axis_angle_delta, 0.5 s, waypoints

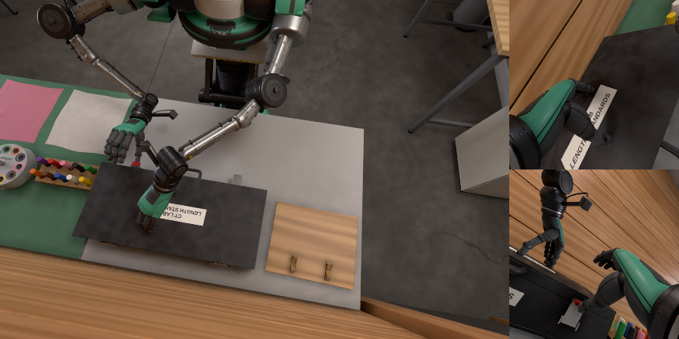R 526 -236 931, 92 -3 -38, 38 -2 92, 92, tips 15 -7 124, 21 99 125, 4 99 125, -13 100 122, -28 99 105. L 658 -112 906, 3 0 -100, -80 60 -3, 96, tips 16 10 122, 21 -106 124, 4 -107 125, -13 -107 121, -28 -105 102. Base. Camera 789 184 1687, -35 -3 -94, -12 99 1

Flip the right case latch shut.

right position: 1.4 -0.2 -0.2; rotation: -0.03 -0.99 -0.15 1.2; gripper: 7.9; thumb: 0.2 1.2 0.3; index: 0.0 0.0 0.0; middle: 0.0 0.0 0.0; ring: 0.0 0.0 0.0; little: 0.0 0.0 0.0
left position: 0.0 0.1 -1.6; rotation: 0.34 0.93 0.16 1.4; gripper: 8.7; thumb: 0.3 -0.2 0.0; index: 0.0 0.0 0.0; middle: 0.1 0.7 0.2; little: 0.0 0.0 0.0
base: 0.0 0.0 0.0
